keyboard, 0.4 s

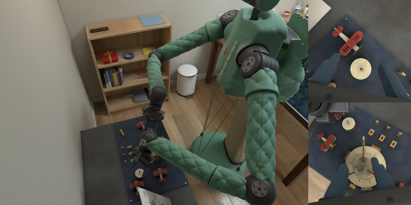R -49 927 719, -24 88 -42, -87 0 50, 42. L -112 1034 527, -30 91 -30, -72 0 70, 71. Camera 1136, -2 71 71, 100 3 0

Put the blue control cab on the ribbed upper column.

R> d1 r21 w37 e3 z11 L> f10 w15
